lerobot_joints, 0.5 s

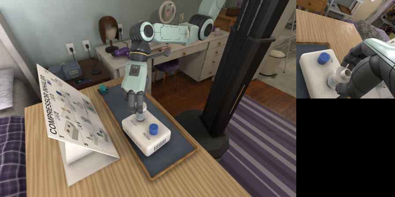R joints -27 27 77 22 -75 -38, 609 377 163, 0 0 -100, 42 91 0, 42, tips 19 25 148, 31 86 150, 8 86 149, -13 52 68. Torso joints 840. Camera 659 808 574, -14 -74 -66, -98 19 0
{"j1.pos": -27.5, "j2.pos": 27.1, "j3.pos": 77.1, "j4.pos": 22.4, "j5.pos": -74.6, "j6.pos": -37.7, "grip.pos": 36, "thumb_x.pos": 19.5, "thumb_y.pos": 24.9, "thumb_z.pos": 148.5, "index_x.pos": 30.8, "index_y.pos": 85.7, "index_z.pos": 149.7, "middle_x.pos": 7.9, "middle_y.pos": 86.0, "middle_z.pos": 149.5, "ring_x.pos": -13.4, "ring_y.pos": 52.1, "ring_z.pos": 67.6, "t1.pos": 839.8}

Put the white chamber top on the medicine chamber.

{"j1.pos": -27.4, "j2.pos": 26.9, "j3.pos": 76.3, "j4.pos": 22.5, "j5.pos": -73.8, "j6.pos": -38.1, "grip.pos": 24, "thumb_x.pos": 20.4, "thumb_y.pos": 40.4, "thumb_z.pos": 145.6, "index_x.pos": 29.6, "index_y.pos": 77.4, "index_z.pos": 147.9, "middle_x.pos": 7.9, "middle_y.pos": 78.7, "middle_z.pos": 147.6, "ring_x.pos": -13.4, "ring_y.pos": 52.2, "ring_z.pos": 67.6, "t1.pos": 839.9}
